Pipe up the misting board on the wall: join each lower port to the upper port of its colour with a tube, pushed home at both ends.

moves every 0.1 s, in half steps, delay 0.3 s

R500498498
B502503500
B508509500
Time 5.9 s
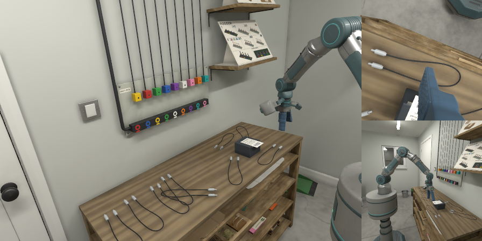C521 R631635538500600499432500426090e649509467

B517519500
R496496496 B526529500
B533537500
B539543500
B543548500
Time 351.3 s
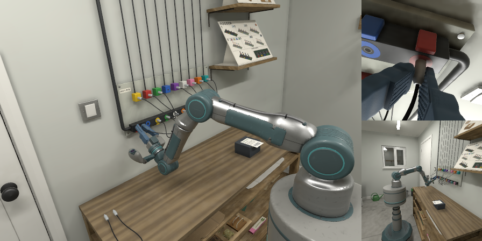C521 R436601511442441557430500429011e516561447

hold
hold
R502498502500500500515
hold
hold
hold
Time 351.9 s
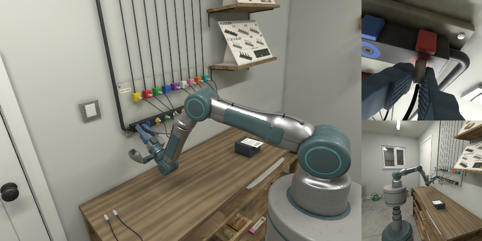C521 R436601511442441556430500429011e516560447

hold
R508500495
R513508489
R524528476496500496500
R531546467491500491495
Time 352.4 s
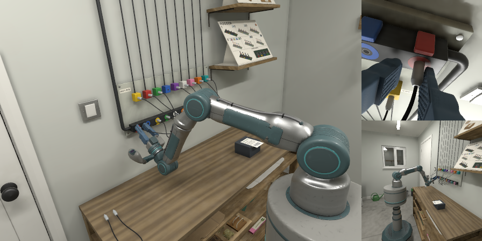C521 R435602511442441556430500428026e516559447

R536556454485498487500
R535562448481498486500
R528558439476498482500
R520552432472498479500
R515546426468498479500
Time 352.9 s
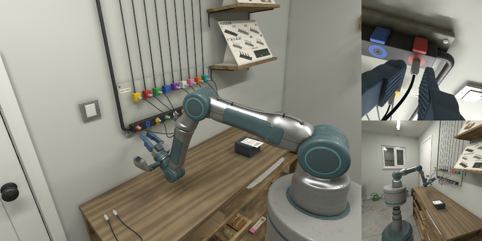C521 R442614502437452561431499428021e515557443

R513544426466498477500
R509544429466498477500
R509540431466498477500
R506538435466498477500
R500536440466498477500
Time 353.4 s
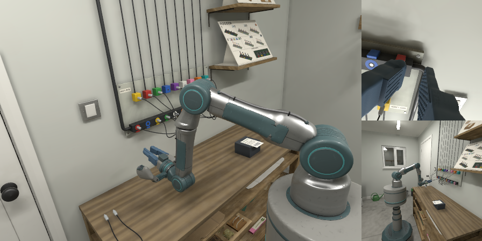C521 R446627484429483569431492428021e513545431

R488538437468498477500
R471540430468496479500
R447544433470496481500
R430546440472496481500
R433542452472498481500
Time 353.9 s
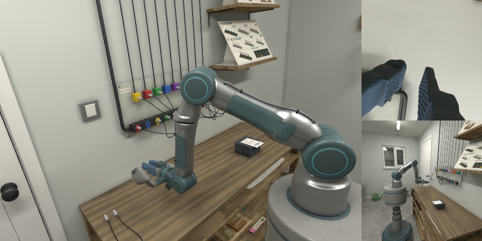C521 R444637467428517567431485430021e513534417

R448536461470496479500
R458534464468496477500
R461536466466496477500
R456540460466496477500
R454544458466496477500
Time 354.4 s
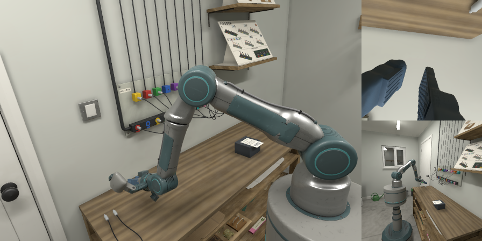C521 R429649455433546558429480433021e512533409

R454544456466496477500
R454544456466496479500
R462536461472496483500
R471524469479496488500
R486510481
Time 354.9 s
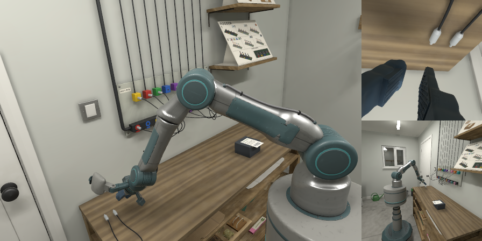C521 R416660445444573539425476438021e510537409

R497500494496498498500
hold
R504498502
hold
hold
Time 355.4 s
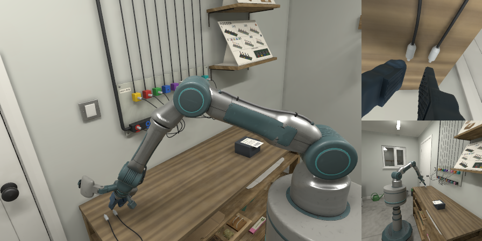C521 R412664440448579531425475439021e508541409

hold
R506496501
hold
R506498501
hold
hold
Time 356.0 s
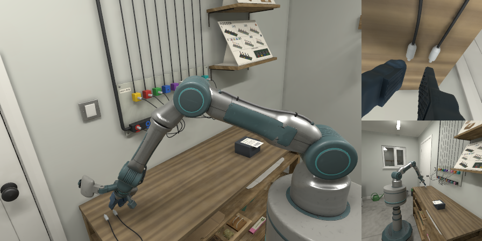C521 R412664440448579531425475439021e508541409

hold
R503508506504502504500
R499518510511504509500
R495530513517508514500
R489532515520508518500
R489534513518506516500
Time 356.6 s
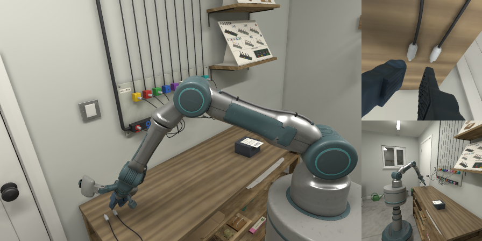C521 R412666441447578533425475439021e507543409

R493530511515504513500
R497524506509504509500
R500518504
R502512504
R502508504
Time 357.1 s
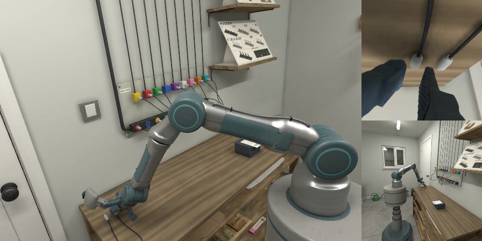C521 R409674444440565546425475439021e502554406

hold
R502508502500500500479
hold
hold
hold
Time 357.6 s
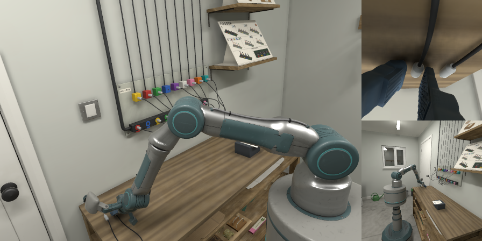C521 R409676445440564548425474439020e501556406

hold
hold
R502500502
R502494502
R502486502
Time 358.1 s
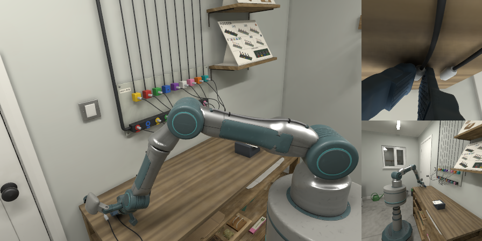C521 R409677445440564548425474440009e501557407

R502474500
R506462497
R509450493
R511442491
R509446493
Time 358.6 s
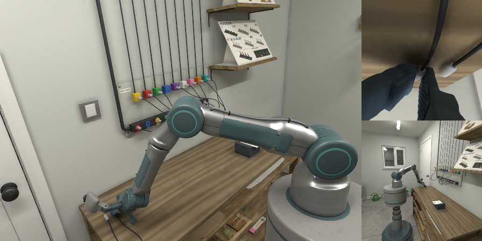C521 R409674445440564547425474439009e502553406

R508458495
R506476497
hold
hold
hold
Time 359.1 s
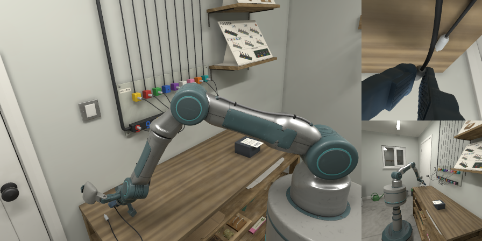C521 R411663443440564547425474440009e506544405

hold
hold
R502496500
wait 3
R513478489498496498500
R524456474498490496500
R538430458497486494500
R548420451497484492500
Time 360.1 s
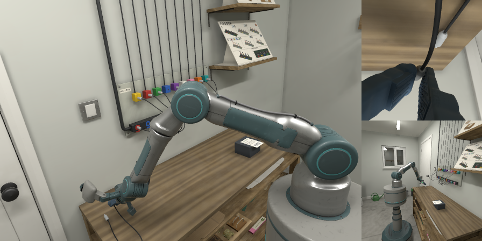C521 R411662443440564547425474439008e506543405

R552412451497484492500
R556410456497484492500
R561408466499484494500
R566408478499484494500
R570410493498488496500
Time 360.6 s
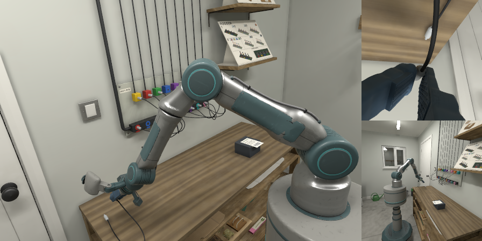C521 R421644432438568538432476431009e520521401

R573414507498490496500
R576418521
R577422533500496498500
R577428547
R578434557500502500500
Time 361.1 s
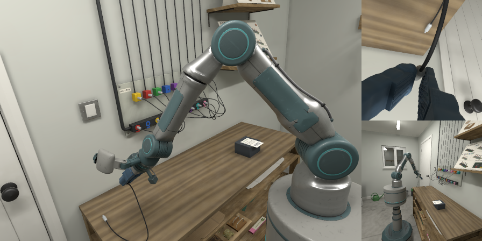C521 R437622429436571530440478423008e541501401

R578440563502506500500
R577442567502506500500
R577442569502506500500
R577442569502508502500
R579444569504510502500
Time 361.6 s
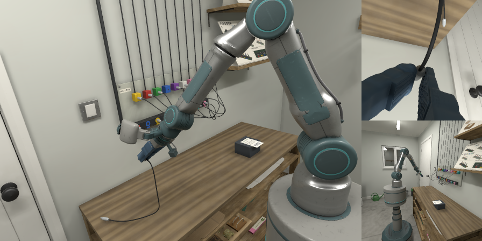C521 R456605442436571531439478424008e563491403

R577444569506510503500
R577444569506510503500
R577444569506510503500
R579446569506510503500
R577446569508510501500
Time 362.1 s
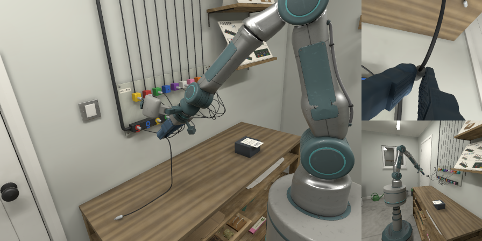C521 R474590459437568537435479427008e583485400

R577444569508512503500
R577444571508512503500
R577444571510512501500
R577446573510512501500
R574446575510512499500
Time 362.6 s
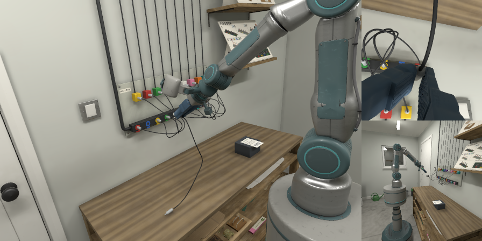C521 R493576475439564546429481432008e596484394

R568450582510510497500
R557458591507508493500
R539468597505506493500
R503492596503500492500
R467516592501494490500
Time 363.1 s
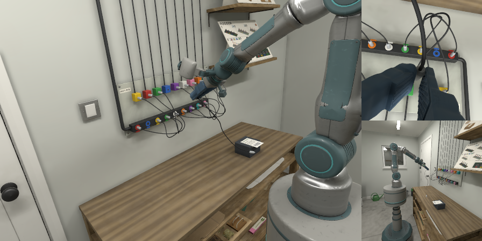C521 R511562495443561556424487437008e599484390

R442532586499492488500
R435532581497490490500
R435530577499488492500
R437530578501486494500
R435530581503486494500
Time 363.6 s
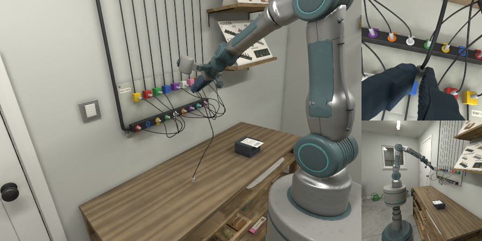C521 R506564519448566554425494435008e586487412

R439528578503488494500
R450520563504492496500
R466512543504494498500
R482502520
hold
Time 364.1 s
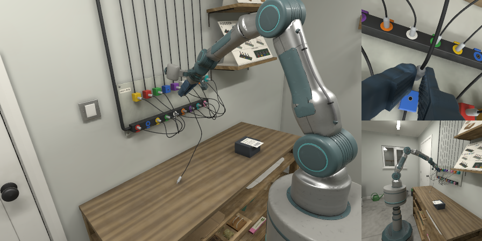C521 R490573540447570548432499427008e572497434

hold
hold
hold
hold
R500498496
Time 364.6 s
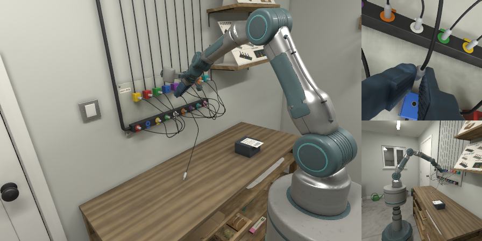C521 R487574544446569548433500425008e570498436

R497498494
hold
hold
hold
hold
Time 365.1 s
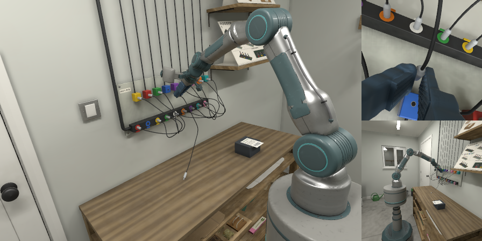C521 R486574544446569548433500425008e570498436

hold
R494486499
R484474502
R474464502
R469460507
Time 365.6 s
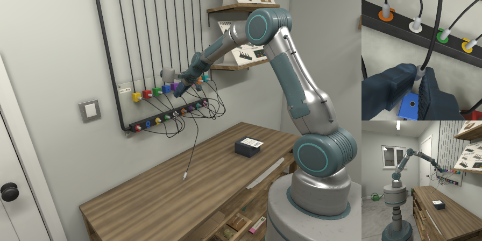C521 R486574544446569548433500425008e570499436

R473470511
R477484514502500502500
R481494516
R481496516
R485496513
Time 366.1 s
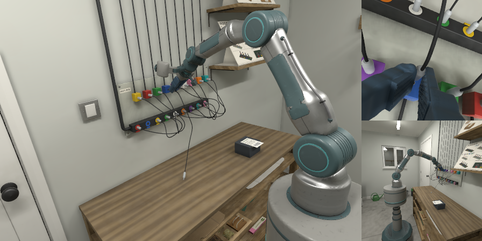C521 R480567546447570548433500425008e567501439

R487496513
R489498511
hold
hold
R496498502
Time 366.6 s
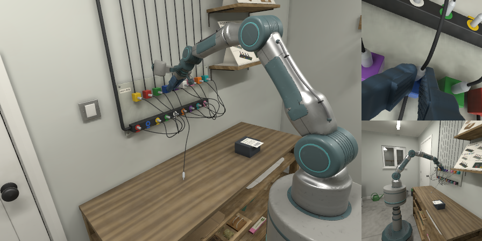C521 R477567548447570548433500426008e564503441

R502498498502498502511
hold
R502498496
hold
hold
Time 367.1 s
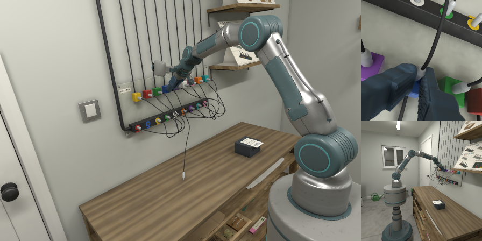C521 R477567549446569548434500425019e565503441

R505504491500502502500
R507516491500504500500
R509518491500506500500
R507514493500506500500
R506506495
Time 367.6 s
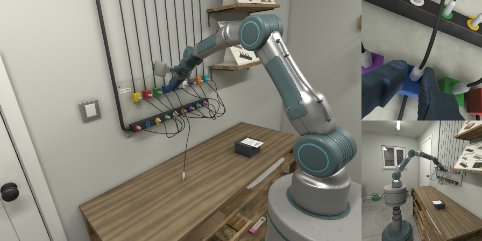C521 R477568548446569548433500426019e565502440

hold
hold
R502496498502500500481
hold
hold
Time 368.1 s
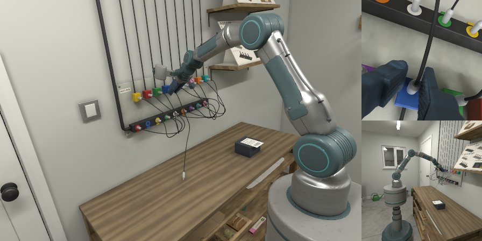C521 R479571547447569550431500428019e565501439

hold
hold
hold
R502496498
R496498504
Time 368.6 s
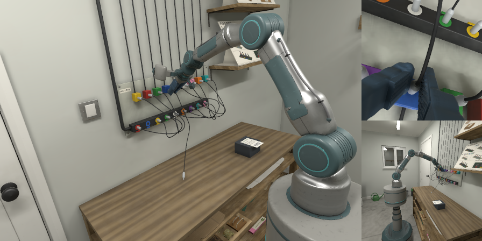C521 R478571547448569550431500428011e565501439

R491498511
R484500518
R478502524
R475504529
R475506529
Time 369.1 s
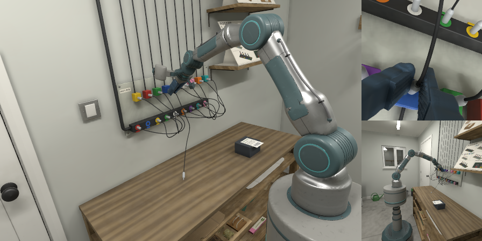C521 R478571547448569550431500428010e564503440

R473506529
R474504527
R485502515
R496498502
R500498500
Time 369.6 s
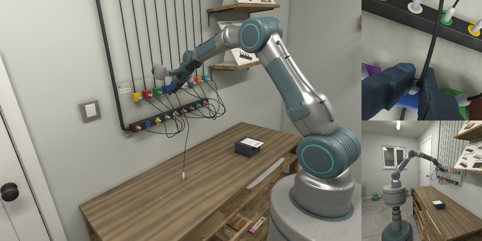C521 R478571548448569550431500428010e563505442

hold
hold
R498498500500500500516
hold
hold
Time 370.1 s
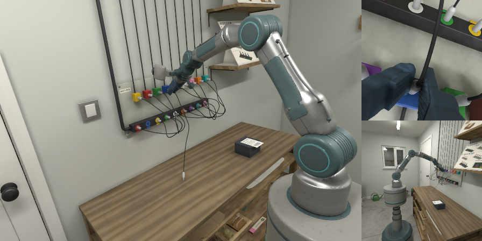C521 R478571548448569550431500428010e564503440

hold
hold
R505492491
R511484485
R522468474
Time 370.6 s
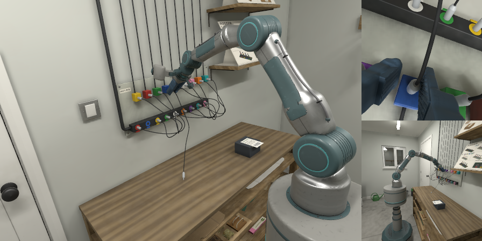C521 R477571549448569550431500428026e564503440

R532458461500500500526
R545466441498502498500
R553488425494502497500
R556518416489504493500
R556542412485504491500
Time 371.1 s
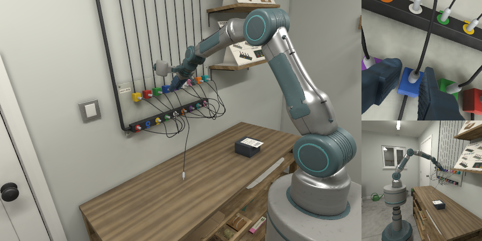C521 R483565541448569550430500428034e570496432

R554556412485504489500
R554560410485504487500
R554558410485504487500
R554558410485504487500
R550560413485504487500
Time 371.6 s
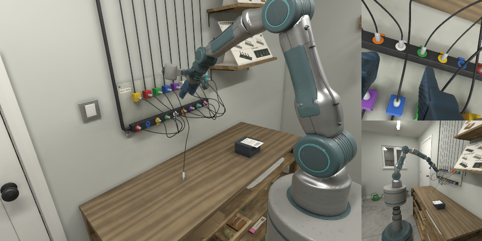C521 R497574520455577545428498431052e579489419

R546566413485504487500
R540574418485502487500
R535580422485502487500
R523588429483500486500
R514594436482500484500
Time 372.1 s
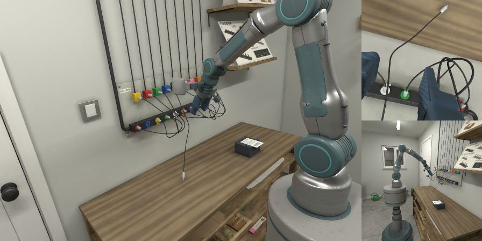C521 R510591498465586536425497434052e583487411

R503600445482498482500
R491602453484496483500
R482606464484496483500
R475602472487496485500
R476582482491496489500
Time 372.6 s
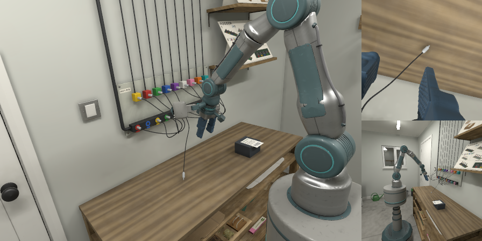C521 R512616483477595523426498433052e574490417

R483554488495498494500
R495526490498498498500
R500506496
hold
hold
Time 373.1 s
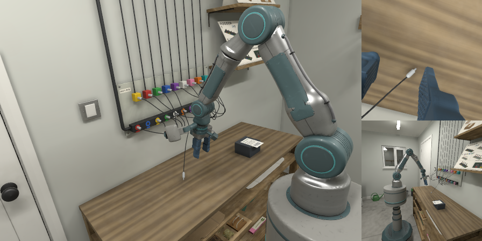C521 R507635479486598515427500432052e561498427

hold
hold
hold
R502498500
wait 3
R504520502496506500478
R505546508490510503500
R504576518484514506500
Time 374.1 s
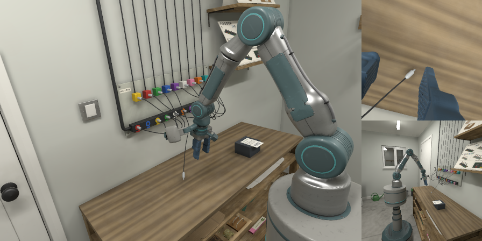C521 R507635479485598515427500431052e561498428

R501590526480520506500
R491594535477524508500
R478586544475524508500
R463570556475524510500
R450552565477524510500
